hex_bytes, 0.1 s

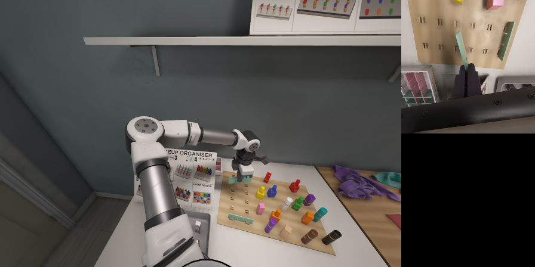R 183 535 398, 0 100 0, 9 0 -100, 2. Base. Camera 711, 0 57 82, 100 0 0

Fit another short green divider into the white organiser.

8127537F77FB7FC71FFFA800800800
